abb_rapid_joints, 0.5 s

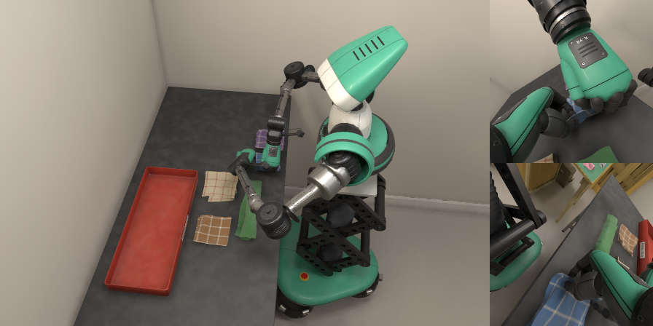R joints 71 38 -88 127 65 -70 -8, 294 -4 876, 11 -27 -96, -9 96 -28, 0, tips 15 40 124, 17 55 125, 7 45 65, -10 43 58, -22 41 53. L joints 69 49 -87 109 109 -41 -44, 376 5 878, -14 -25 -96, -9 97 -24, 0, tips 16 -40 123, 17 -56 124, 6 -45 63, -10 -43 56, -22 -42 51. Torso joints 279. Base. Camera 150 1208 2229, 15 -66 -74, -98 -21 0
T_ROB_R: MoveAbsJ [70.6,38.1,-88.0,127.4,65.1,-69.9,-8.4], vmax, fine, tool0;
T_ROB_R: g_MoveTo 0.0;
T_ROB_R: Set_thumb [15.3,39.8,123.9];
T_ROB_R: Set_index [16.6,55.4,124.6];
T_ROB_R: Set_middle [6.6,44.9,64.9];
T_ROB_R: Set_ring [-10.0,42.7,58.2];
T_ROB_R: Set_little [-21.7,40.9,52.7];
T_ROB_L: MoveAbsJ [68.9,49.2,-86.9,108.5,109.2,-40.6,-43.8], vmax, fine, tool0;
T_ROB_L: g_MoveTo 0.0;
T_ROB_L: Set_thumb [16.1,-39.8,123.4];
T_ROB_L: Set_index [17.0,-56.0,124.5];
T_ROB_L: Set_middle [6.5,-45.1,62.5];
T_ROB_L: Set_ring [-10.0,-43.0,55.9];
T_ROB_L: Set_little [-22.1,-41.7,51.1];
Set_torso [279.2];
Set_base [0.0,0.0,0.0];

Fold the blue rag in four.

T_ROB_R: MoveAbsJ [70.5,35.6,-88.5,126.1,64.0,-70.8,-7.2], vmax, fine, tool0;
T_ROB_R: Set_thumb [16.1,45.1,122.1];
T_ROB_R: Set_index [17.5,49.5,122.8];
T_ROB_R: Set_middle [6.5,44.9,64.2];
T_ROB_R: Set_ring [-10.1,42.7,58.2];
T_ROB_R: Set_little [-21.3,40.9,52.8];
T_ROB_L: MoveAbsJ [67.4,50.6,-86.0,108.4,110.9,-40.9,-46.9], vmax, fine, tool0;
T_ROB_L: Set_thumb [16.7,-52.7,118.4];
T_ROB_L: Set_index [18.7,-43.7,119.5];
T_ROB_L: Set_middle [6.5,-45.1,62.4];
T_ROB_L: Set_ring [-10.2,-42.5,56.4];
T_ROB_L: Set_little [-21.7,-41.5,51.7];
Set_base [0.0,0.1,0.0];
